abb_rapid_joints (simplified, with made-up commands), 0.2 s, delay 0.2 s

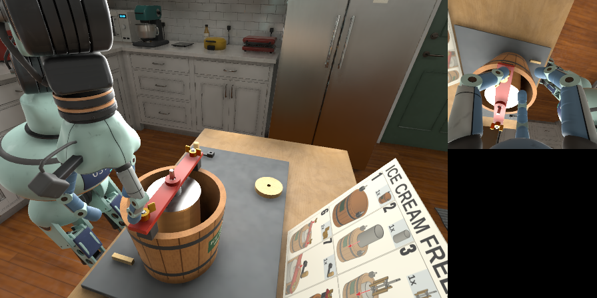R joints 35 20 99 5 55 159, 397 -278 237, 0 1 -100, -96 29 0, 49, tips 0 -34 147, 28 16 147, -27 15 147. Torso joints 291. Base. Camera 616 -480 499, -23 82 -53, 96 28 2
MoveAbsJ [35.1,20.3,99.4,5.1,55.0,159.3], v10, fine, tool0;
g_MoveTo 48.9;
Set_thumb [0.0,-33.9,146.9];
Set_index [28.0,15.6,146.6];
Set_middle [-27.3,15.4,146.5];
Set_torso [290.6];
Set_base [0.0,0.0,0.0];

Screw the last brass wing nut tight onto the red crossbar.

MoveAbsJ [34.1,17.4,104.3,4.9,53.1,160.3], v100, fine, tool0;
g_MoveTo 47.6;
Set_thumb [0.0,-30.3,146.0];
Set_index [28.0,15.5,146.7];
Set_middle [-27.6,15.6,146.6];
Set_base [-0.1,0.0,0.0];
